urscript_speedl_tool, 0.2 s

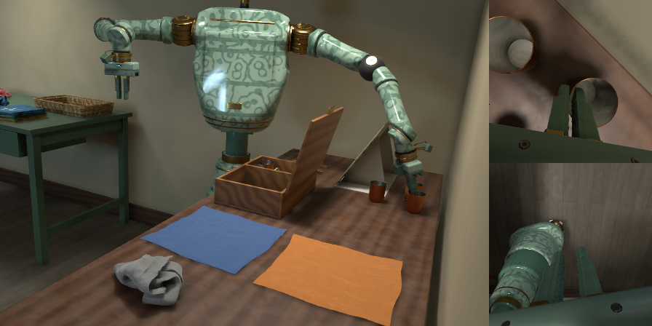R -426 216 1524, 1 100 1, -99 1 17, 16. L 604 452 1346, 34 94 2, 7 -1 -100, 6. Base. Camera 516, 2 28 96, 100 -7 0

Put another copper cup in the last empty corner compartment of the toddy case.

speedl(in_tool([0.000, 0.000, 0.000, 0.00, 0.00, 0.00]), a=5) # right
rq_move(218) # right
speedl(in_tool([0.002, 0.005, 0.001, 0.01, 0.00, -0.02]), a=5) # left
rq_move(243) # left
set_base([0.000, 0.000, 0.00])
